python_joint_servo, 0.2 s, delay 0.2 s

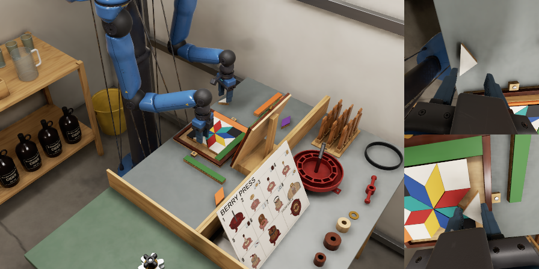R joints -22 -1 113 0 -112 19, 393 -89 68, 0 0 -100, 6 -100 0, 36. L joints 0 -23 131 1 -108 73, 288 213 58, 0 -1 -100, 96 -29 0, 53. Torso joints 744. Base. Camera 1226 -1112 1349, -46 56 -69, 77 64 0
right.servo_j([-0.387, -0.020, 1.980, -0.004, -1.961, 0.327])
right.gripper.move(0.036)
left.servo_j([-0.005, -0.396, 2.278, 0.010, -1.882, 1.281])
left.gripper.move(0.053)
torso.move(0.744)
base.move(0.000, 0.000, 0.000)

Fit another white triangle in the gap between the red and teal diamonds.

right.servo_j([-0.417, -0.010, 1.958, 0.002, -1.950, 0.414])
right.gripper.move(0.026)
left.servo_j([0.071, -0.406, 2.274, 0.000, -1.871, 1.279])
